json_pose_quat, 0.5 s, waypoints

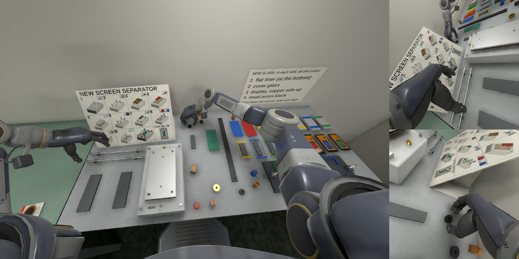R 616 -29 36, 0 0 -100, 26 97 0, 36, tips 15 22 124, 24 74 125, 6 72 125, -10 40 66, -21 39 60. L 393 360 173, 0 0 -100, -65 76 0, 86, tips 15 4 125, 23 -97 126, 7 -97 125, -10 -40 66, -22 -39 60. Base. Head -6 52. Camera 109 -6 621, 62 -6 -79, -10 -99 0
{"right": {"position": [0.616, -0.029, 0.036], "rotation": [0.002, 0.131, 0.991, 0.000], "gripper": 0.036, "thumb": [0.015, 0.022, 0.124], "index": [0.024, 0.074, 0.125], "middle": [0.006, 0.072, 0.125], "ring": [-0.010, 0.040, 0.066], "little": [-0.021, 0.039, 0.060]}, "left": {"position": [0.393, 0.360, 0.173], "rotation": [0.002, 0.344, -0.939, 0.001], "gripper": 0.086, "thumb": [0.015, 0.004, 0.125], "index": [0.023, -0.097, 0.126], "middle": [0.007, -0.097, 0.125], "ring": [-0.010, -0.040, 0.066], "little": [-0.022, -0.039, 0.060]}, "base": [0.000, 0.000, 0.000], "head": [-0.101, 0.900]}

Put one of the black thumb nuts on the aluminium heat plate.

{"right": {"position": [0.615, -0.029, 0.016], "rotation": [0.002, 0.131, 0.991, -0.001], "gripper": 0.022, "thumb": [0.015, 0.029, 0.124], "index": [0.024, 0.066, 0.125], "middle": [0.006, 0.063, 0.125], "ring": [-0.010, 0.041, 0.066], "little": [-0.021, 0.040, 0.059]}, "left": {"position": [0.394, 0.360, 0.173], "rotation": [0.002, 0.349, -0.937, -0.002], "ring": [-0.010, -0.040, 0.067], "little": [-0.021, -0.039, 0.060]}, "base": [0.001, 0.000, 0.000]}
